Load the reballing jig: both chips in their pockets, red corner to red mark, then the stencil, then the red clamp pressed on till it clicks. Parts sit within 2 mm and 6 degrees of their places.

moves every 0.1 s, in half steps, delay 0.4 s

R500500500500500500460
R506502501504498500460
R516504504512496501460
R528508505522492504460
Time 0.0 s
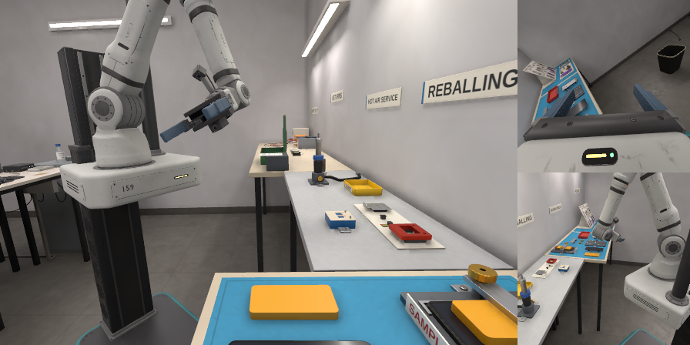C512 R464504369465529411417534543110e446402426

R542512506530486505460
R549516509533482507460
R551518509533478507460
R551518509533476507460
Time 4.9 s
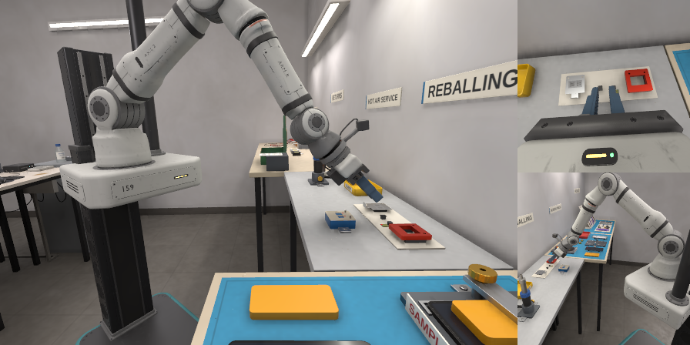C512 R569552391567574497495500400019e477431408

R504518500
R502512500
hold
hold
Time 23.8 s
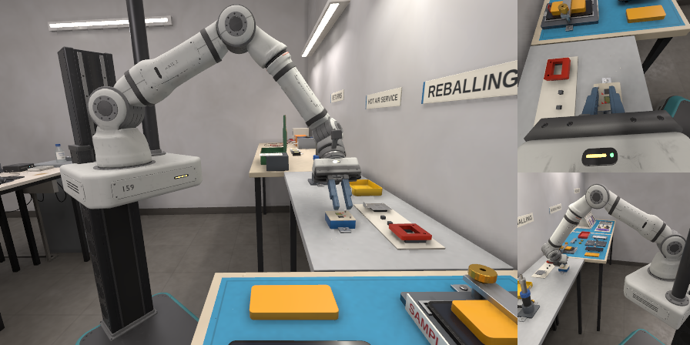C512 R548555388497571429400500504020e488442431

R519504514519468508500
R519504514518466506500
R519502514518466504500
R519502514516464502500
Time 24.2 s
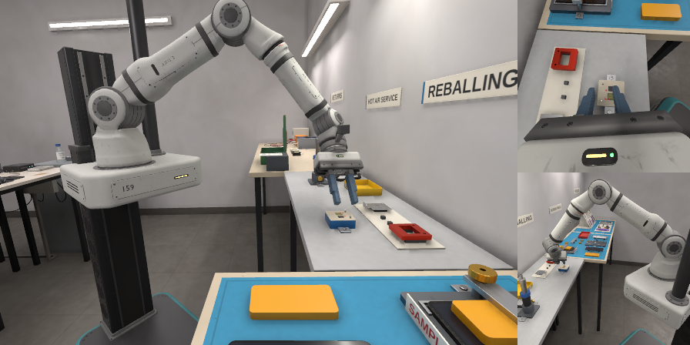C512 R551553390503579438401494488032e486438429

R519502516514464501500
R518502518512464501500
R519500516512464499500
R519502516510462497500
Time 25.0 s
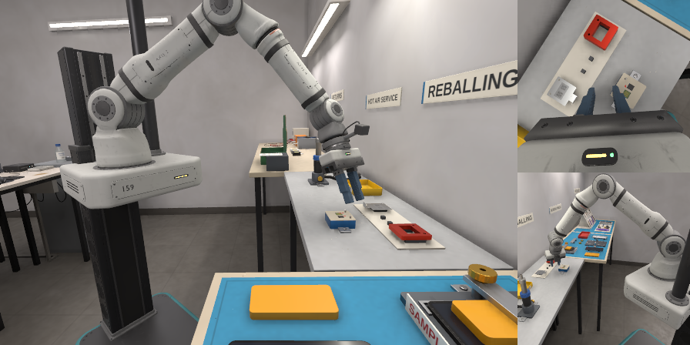C512 R559555397524591466421498439032e481432423

R518500518501462490500
R518502518499464490500
R518502520497464488500
R518500518495464487500
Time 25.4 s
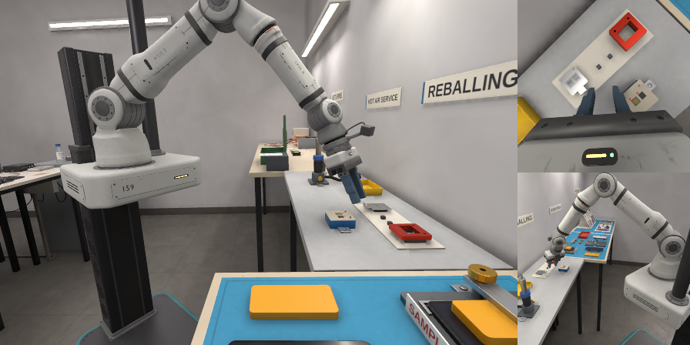C512 R562555400534591476437503422032e481432422

R518500520493464485500
R518500520491464485500
R516502520489466485500
R515500516489470485500
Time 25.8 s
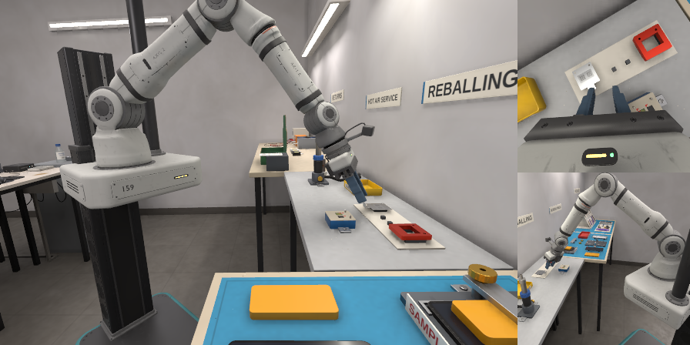C512 R566556403545588486460506409032e480432420

R511500511491478487500
R505500507495488491500
hold
R500500502
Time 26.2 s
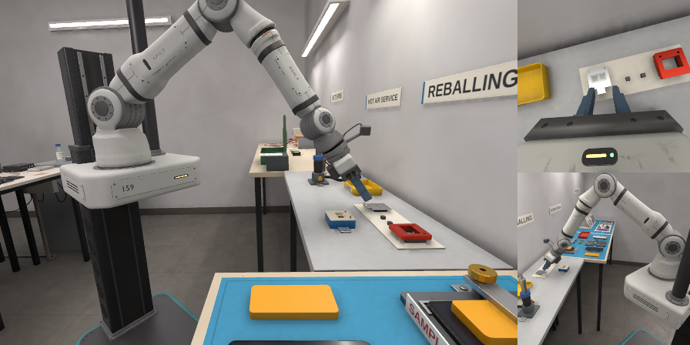C512 R570556407556583495485504401032e481433420

hold
hold
R500514500500500502497
R500528498
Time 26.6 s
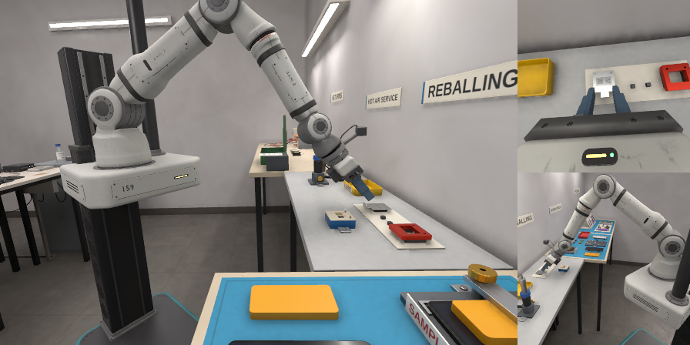C512 R571556409562579497495500400032e481433419

R500536498498498500500
R500530498498498500497
R498518500500500500500
hold
hold
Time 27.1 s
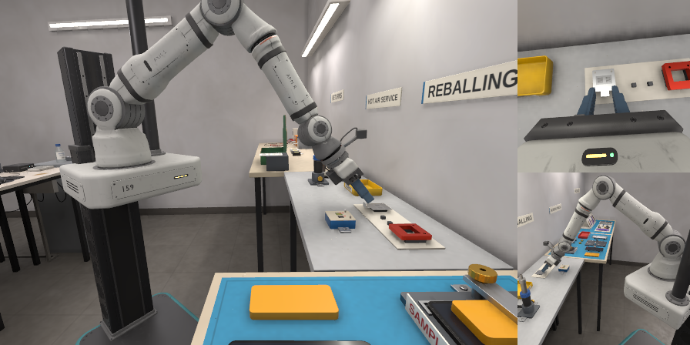C512 R571559409561579497495500400029e483435419

R500500500500500500497
hold
R500500500500500500497
hold
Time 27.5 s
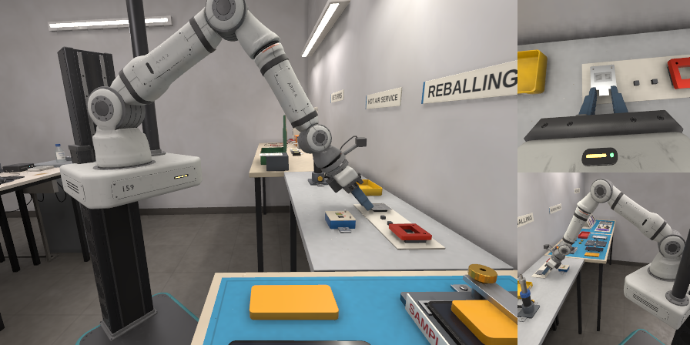C512 R571563409561579497496500400026e484438419

R500498500500500500497
hold
R500500500500500500497
hold
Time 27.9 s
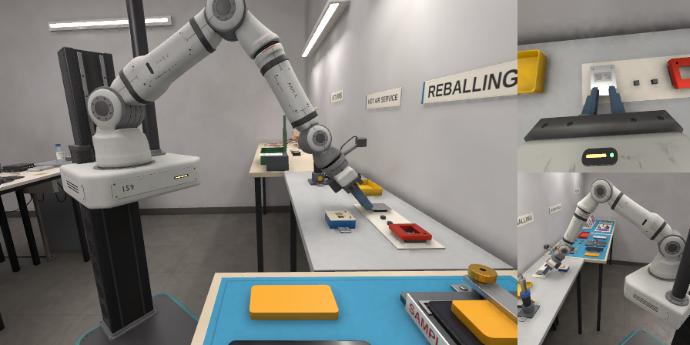C512 R571563409561579497496500400020e485438419

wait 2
R500484502
R498470500
R490458495
R477460486
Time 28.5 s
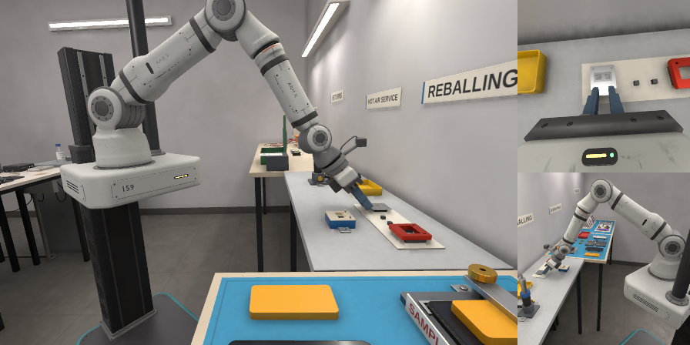C512 R571563409561579497496500400018e485438419

R454474473
R433490461
R416504452
R407508445
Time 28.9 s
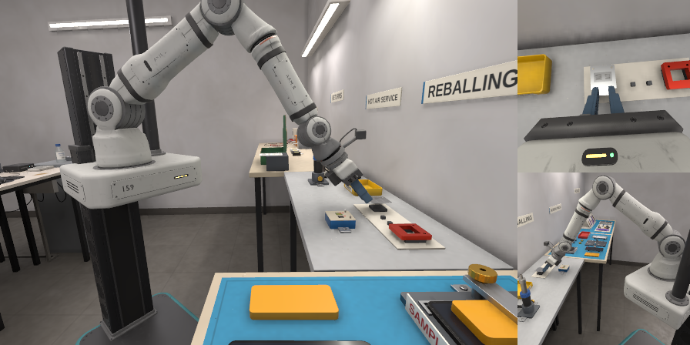C512 R570557408561579497496500400018e482434419

R405510444
R415508449
R435508461
R458506476
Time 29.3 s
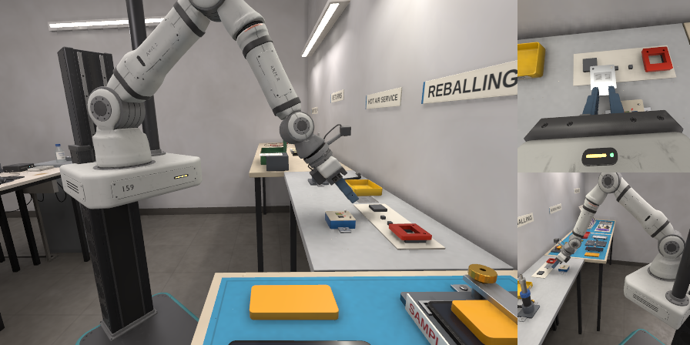C512 R556555400561579497496500400018e476428414

R479502488
hold
hold
hold
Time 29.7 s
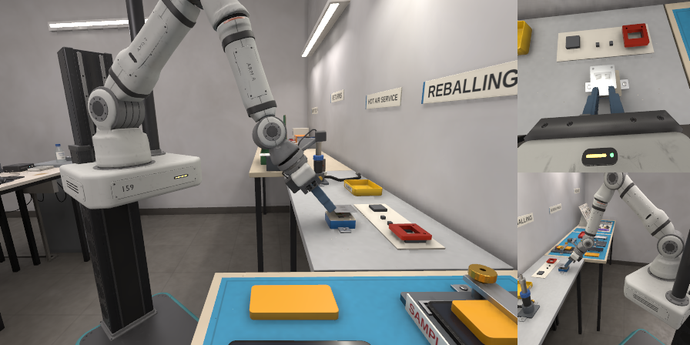C512 R540557391562579498496500400018e471424406

R500506500500498500500
R500512500
R500516500
R500512500
R498508500
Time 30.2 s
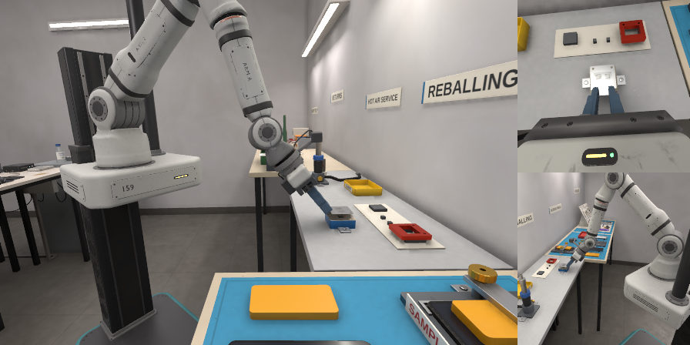C512 R539557390561579498496500400018e470424405

R498504500500500500508
R500502500
hold
hold
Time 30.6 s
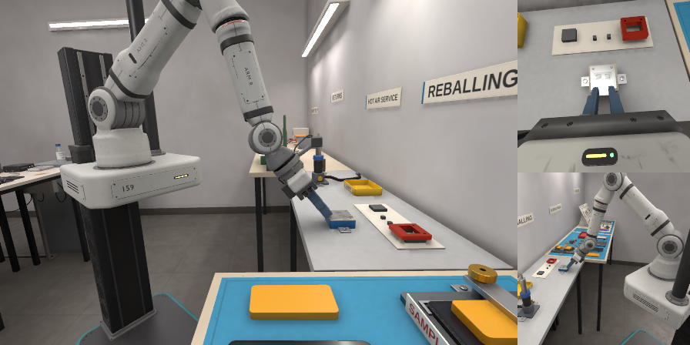C512 R539559390561579498497500400018e471426404

hold
hold
R500486500
R500474500
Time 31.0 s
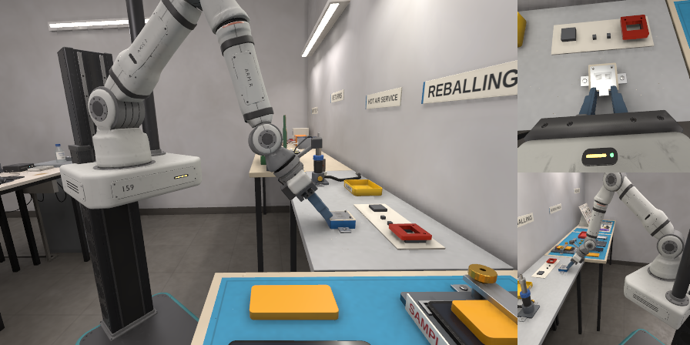C512 R539560390561579498497500400026e472426404

R504466496
R511468493500500500540
R534480481500500498540
R553494471500500498540
R577504457500500498540
R589506451498500498534
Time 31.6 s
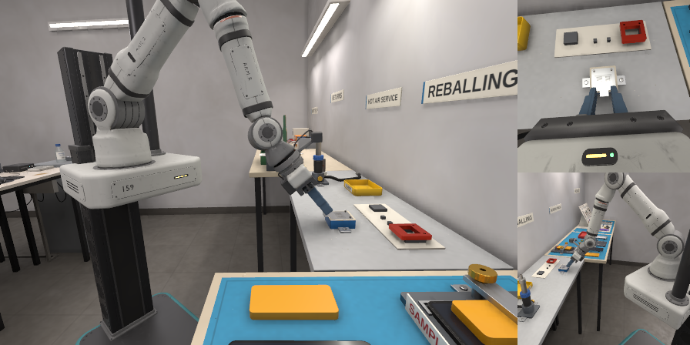C512 R539556390561579498497500400026e469423405

R594506447
R593504449500502498500
R591504449500502496500
R583502454
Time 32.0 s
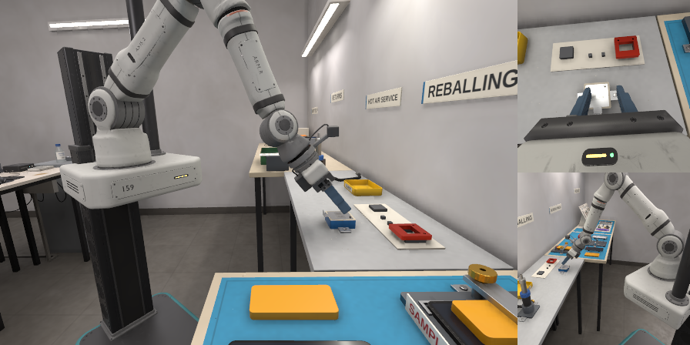C512 R549554385562578498497501400052e471426403

R562502466
R540500478
R519500490
hold
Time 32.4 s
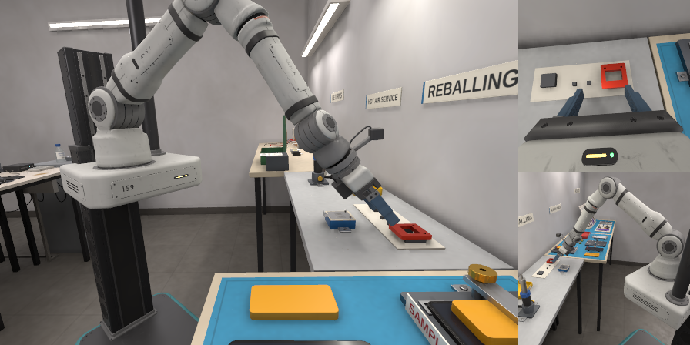C512 R568555374563577498496500400077e478436399

hold
R500498500
hold
hold
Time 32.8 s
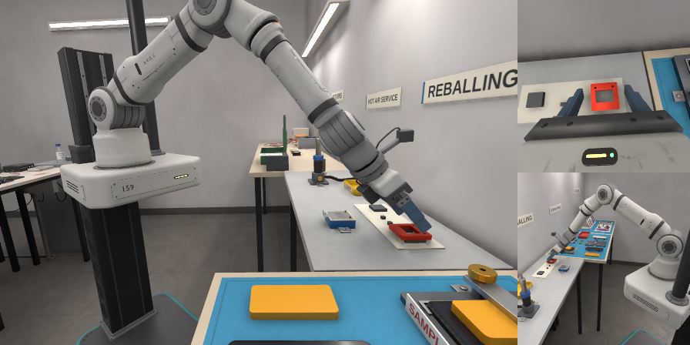C512 R577556369564577498496500400077e481443396

hold
R500510502500500498493
R500522502
R500528502
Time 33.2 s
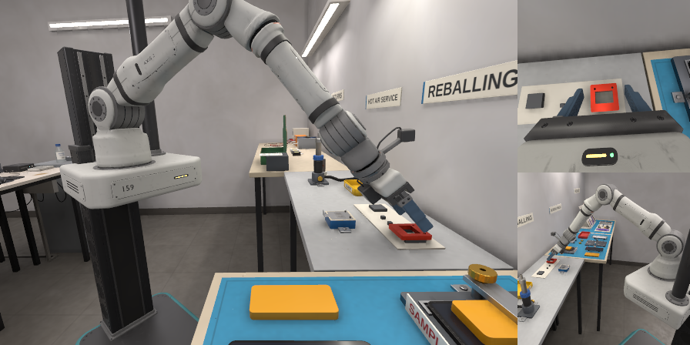C512 R577556369564577497496500400077e481443396

R500524500
R500514500
hold
hold
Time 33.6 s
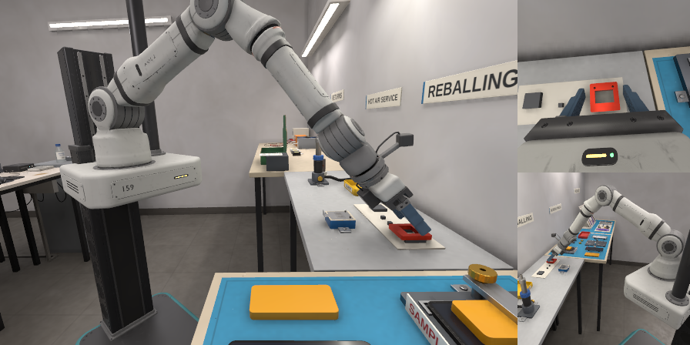C512 R577559369564576498496500400070e481444396

R500498500500500500460
R500500500500500500460
R500500500500500500460
R500500502500500500460
R500498502500500500460
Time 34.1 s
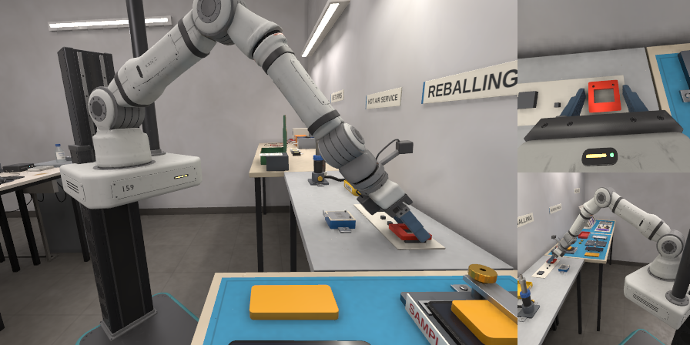C512 R577561369565576498496500400070e483447396

R500498500500500500490
R498498500500500500490
R498500500500500500490
hold
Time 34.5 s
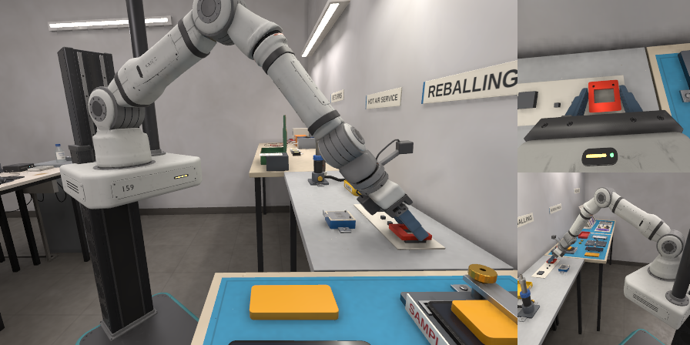C512 R577562369564576498496500400057e483447396

hold
hold
R500498500
hold
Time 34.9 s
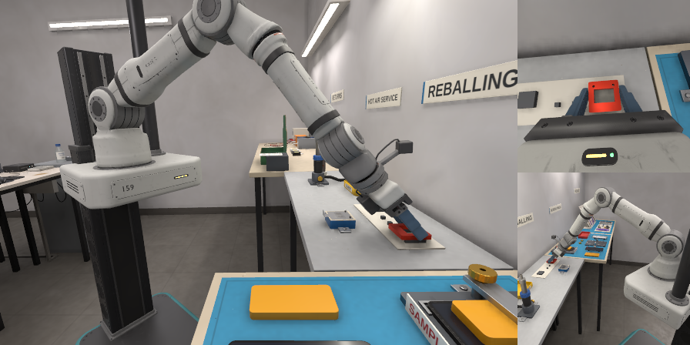C512 R577561369564576498496500400057e483447396

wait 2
R500486500
R498472502
R489462507
R476462516
R459476530
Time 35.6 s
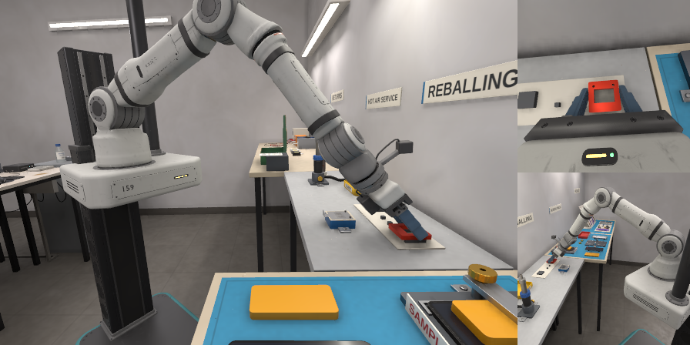C512 R577561369564576498496500400057e483447396

R442492542
R426504553
R418506558
R414506562
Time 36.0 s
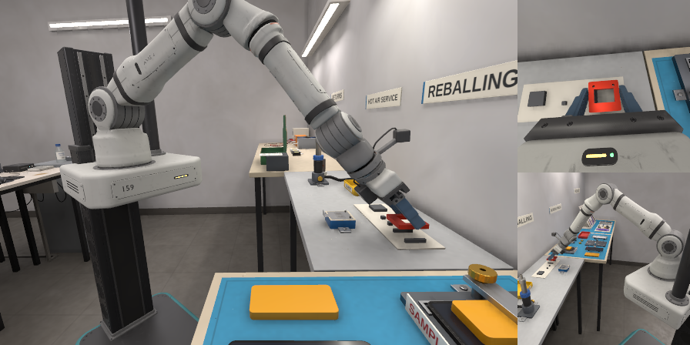C512 R575555370564576498496500400057e480441397

R418506558
R437504544
R461502528
R483500514
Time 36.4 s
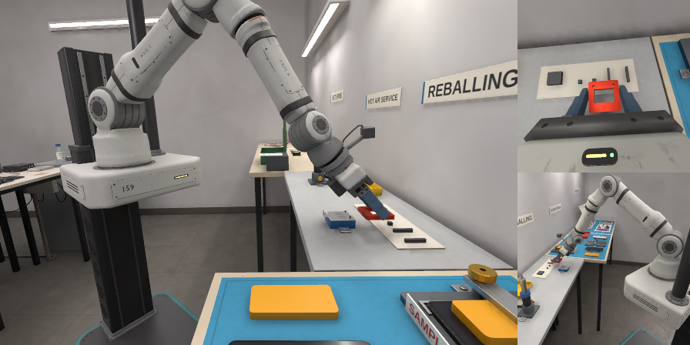C512 R559555382565576497496500400057e474430403

hold
R500500500
hold
hold
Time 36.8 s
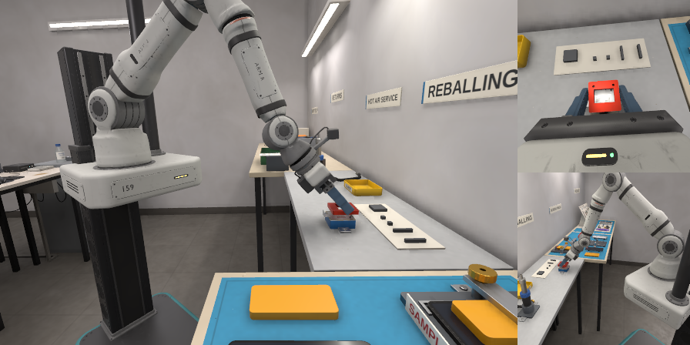C512 R549555390565576497496500400057e472426405

R500506500
R500512500
R502516500
R502514498
R500512500
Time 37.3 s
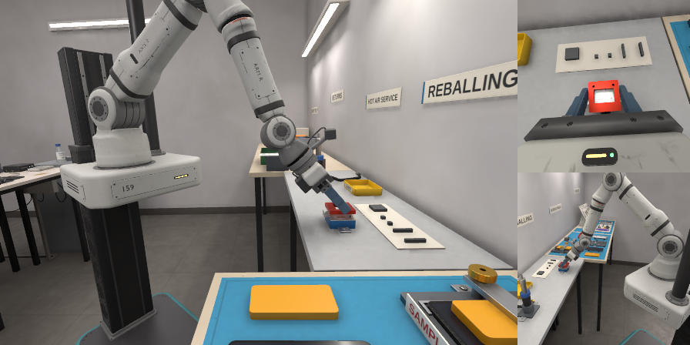C512 R548555390565576497496500400057e472426406

R500510500
hold
hold
R500502500
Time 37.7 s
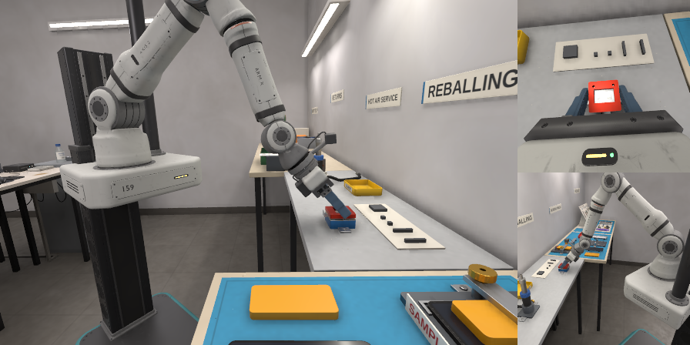C512 R548558390565576497496500400057e474428405

R500498500
R500496500
hold
hold
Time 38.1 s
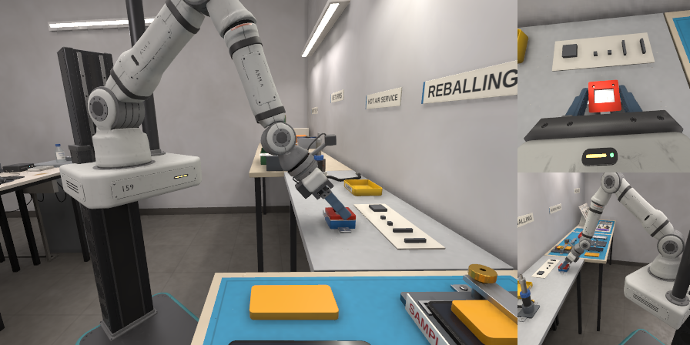C512 R548558390565576497496500400057e474428405

hold
R500498500500500500513
hold
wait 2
R500500500
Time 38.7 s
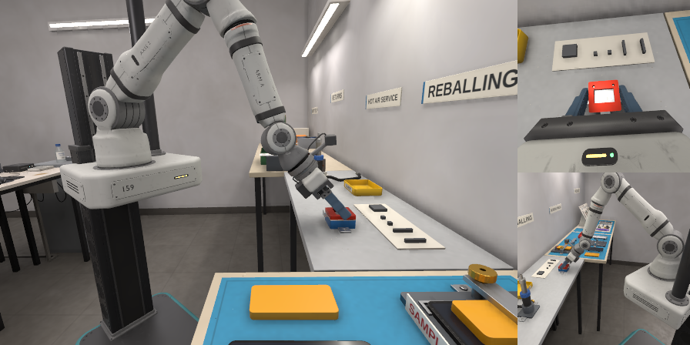C512 R548558390565576498496500400057e474428405

R500488500
R498476500
R488460501
R476448502
